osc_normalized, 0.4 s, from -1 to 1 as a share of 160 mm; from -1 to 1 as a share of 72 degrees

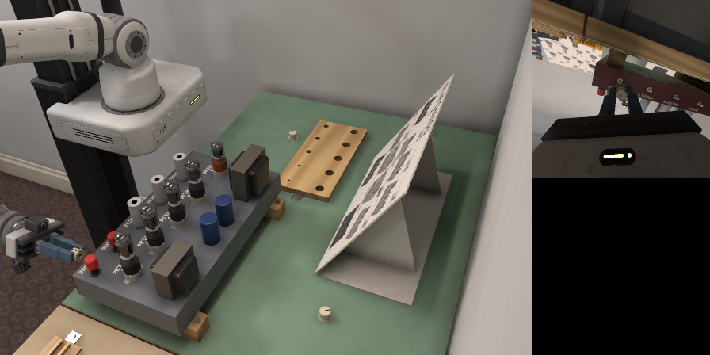R 220 -443 64, 100 2 -5, -4 92 -39, 19. Base. Camera 902 -896 795, -36 69 -62, 90 42 -6

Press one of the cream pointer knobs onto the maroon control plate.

[0.039, -0.005, -0.035, 0.002, -0.022, -0.018, 0.99, 0.000, 0.000, 0.000]
